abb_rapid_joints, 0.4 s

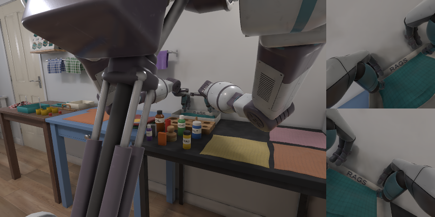R joints 72 2 -51 64 -11 -55 57, 970 103 860, 42 0 -91, 91 0 42, 18, tips 21 39 153, 30 77 154, 6 77 154. L joints 65 29 -33 72 28 -49 19, 962 282 849, 25 -2 -97, -97 6 -25, 18, tips 21 -39 153, 30 -77 154, 6 -78 155. Torso joints 481. Base. Camera -241 -165 1120, 86 46 -21, 47 -88 -1
T_ROB_R: MoveAbsJ [71.6,2.4,-51.0,64.2,-11.1,-54.6,57.0], vmax, fine, tool0;
T_ROB_R: g_MoveTo 17.7;
T_ROB_R: Set_thumb [21.3,39.0,152.8];
T_ROB_R: Set_index [29.8,77.0,154.5];
T_ROB_R: Set_middle [5.7,77.3,154.4];
T_ROB_L: MoveAbsJ [65.2,29.0,-32.7,72.2,28.2,-49.5,18.7], vmax, fine, tool0;
T_ROB_L: g_MoveTo 18.2;
T_ROB_L: Set_thumb [20.9,-38.8,152.9];
T_ROB_L: Set_index [29.8,-77.0,154.5];
T_ROB_L: Set_middle [5.7,-77.8,154.7];
Set_torso [481.2];
Set_base [0.0,0.0,0.0];

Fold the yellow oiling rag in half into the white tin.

T_ROB_R: MoveAbsJ [72.6,3.4,-50.2,68.8,-7.7,-59.6,53.9], vmax, fine, tool0;
T_ROB_R: g_MoveTo 18.2;
T_ROB_R: Set_thumb [21.2,38.8,152.8];
T_ROB_R: Set_index [29.3,77.4,154.2];
T_ROB_R: Set_middle [5.7,77.1,154.3];
T_ROB_L: MoveAbsJ [65.0,30.0,-31.6,75.9,26.7,-49.5,20.1], vmax, fine, tool0;
T_ROB_L: g_MoveTo 17.9;
T_ROB_L: Set_thumb [20.9,-39.0,152.9];
T_ROB_L: Set_index [29.8,-77.6,154.5];
T_ROB_L: Set_middle [5.8,-77.7,154.7];
Set_base [-0.1,0.0,0.0];
